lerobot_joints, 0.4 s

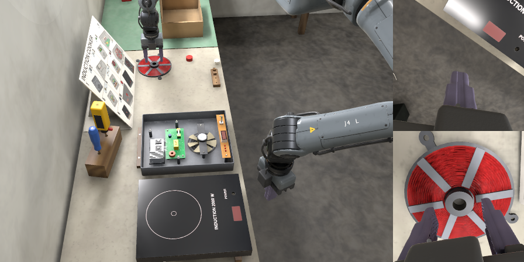R joints 20 52 -55 49 -46 -10 -6, 329 -550 826, 0 0 -100, 97 -24 -1, 58. L joints -21 80 -22 122 -55 -31 122, 220 400 1014, 0 0 -100, 17 -99 0, 0. Torso joints 679. Base. Camera 596 902 1900, -21 -65 -73, -95 31 0
{"right_j1.pos": 19.9, "right_j2.pos": 51.9, "right_j3.pos": -55.0, "right_j4.pos": 49.3, "right_j5.pos": -45.9, "right_j6.pos": -9.6, "right_j7.pos": -6.3, "right_grip.pos": 62, "left_j1.pos": -21.1, "left_j2.pos": 79.7, "left_j3.pos": -22.4, "left_j4.pos": 122.3, "left_j5.pos": -55.4, "left_j6.pos": -30.5, "left_j7.pos": 122.5, "left_grip.pos": 0, "t1.pos": 679.1, "forward.pos": 0.0, "left.pos": 0.0, "turn_left.pos": 0.0}

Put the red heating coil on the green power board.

{"right_j1.pos": 21.9, "right_j2.pos": 47.3, "right_j3.pos": -56.7, "right_j4.pos": 40.6, "right_j5.pos": -44.1, "right_j6.pos": -8.0, "right_j7.pos": -9.8, "right_grip.pos": 62, "left_j1.pos": -21.1, "left_j2.pos": 79.7, "left_j3.pos": -22.4, "left_j4.pos": 122.4, "left_j5.pos": -55.4, "left_j6.pos": -30.5, "left_j7.pos": 122.5, "left_grip.pos": 0, "t1.pos": 679.1, "forward.pos": 0.0, "left.pos": 0.0, "turn_left.pos": 0.0}
